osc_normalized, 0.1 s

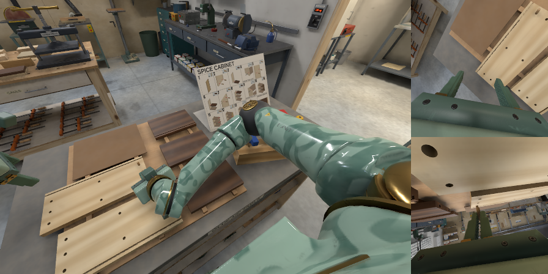R 478 -7 939, 84 22 -50, -25 97 0, 6. L 549 251 1063, 38 0 -93, -85 -41 -34, 70. Base. Head -30 45. Camera 127 -41 1404, 61 -35 -71, -50 -87 0

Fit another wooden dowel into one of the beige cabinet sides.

[-0.002, 0.006, -0.011, 0.000, 0.000, 0.000, 0.99, 0.000, 0.000, 0.000, 0.000, 0.000, 0.000, -0.27, 0.000, 0.000, 0.000, 0.000, 0.000]
